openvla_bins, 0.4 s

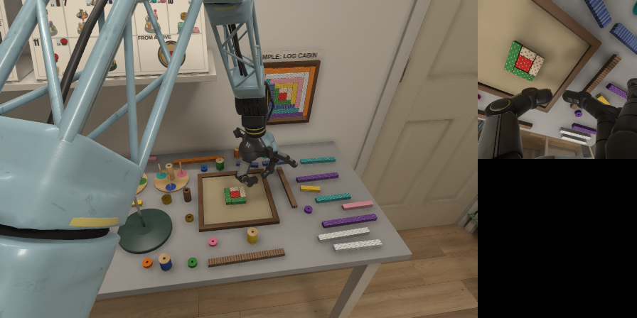R 66 65 879, 11 80 60, 81 -42 42, 16, tips 0 -21 158, 30 123 158, 0 19 161, -30 123 158. Camera 679, 1 -78 -63

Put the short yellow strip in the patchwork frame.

205 122 138 116 64 58 28 128 128 128 128 128 128 128 128 128 128 128 128
